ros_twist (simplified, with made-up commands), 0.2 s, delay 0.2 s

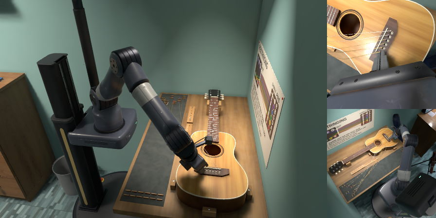R 554 -288 101, 35 31 -88, 67 -74 0, 1. Base. Camera 569 -975 816, -18 82 -54, 98 19 -4

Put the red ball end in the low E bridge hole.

twist: {linear: {x: 0.000, y: 0.000, z: 0.000}, angular: {x: 0.00, y: 0.00, z: 0.00}}
gripper: {position: 0.008}
cmd_vel: {linear: {x: 0.000, y: 0.000}, angular: {z: 0.00}}
